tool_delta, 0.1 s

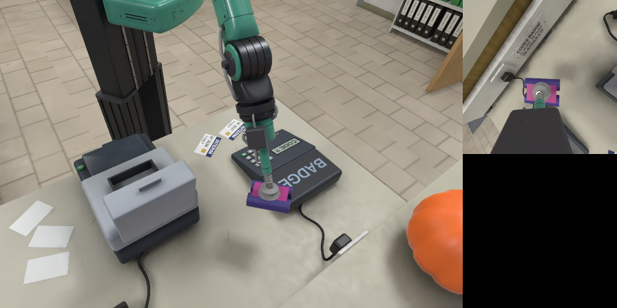R 97 504 339, 23 88 -43, -94 31 13, 0. Camera 659, 2 74 67, 100 -3 0

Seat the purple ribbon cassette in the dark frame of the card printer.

R501519451500500484500
